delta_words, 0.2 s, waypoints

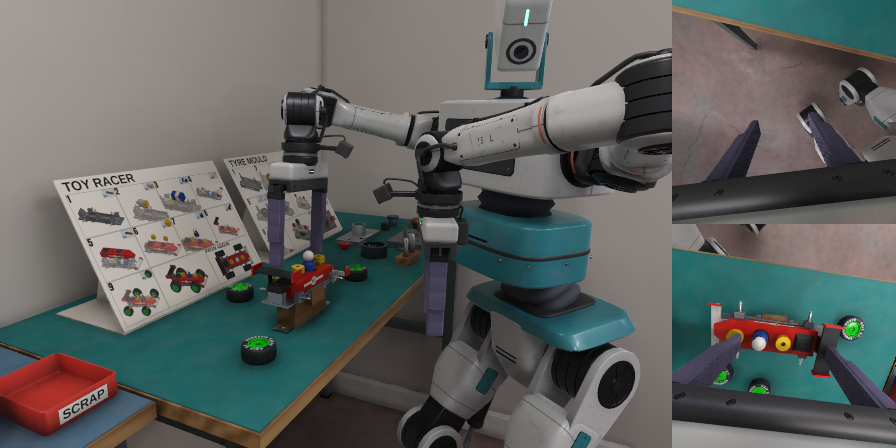R -69 259 887, -3 100 -6, -46 -7 -88, 128. L 155 319 736, 0 100 1, 11 -1 99, 74. Base. Camera 392, 0 22 97, 100 -1 0

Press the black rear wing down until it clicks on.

R right 0 tipaway 0 L right 0 B500500500
